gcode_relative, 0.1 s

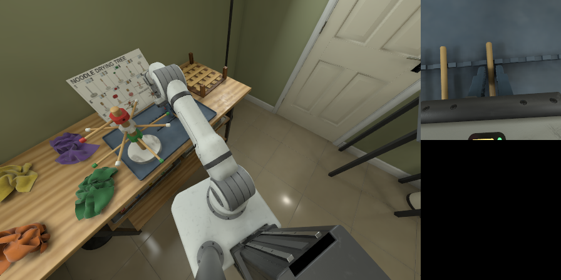R 651 24 25, -50 -19 -85, -36 93 0, 17. Base. Camera -14 117 673, 48 -26 -84, -47 -88 0

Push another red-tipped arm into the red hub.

G91 G1 X0.0 Y0.0 Z0.0 A0.0 B0.0 C0.0 S12.9
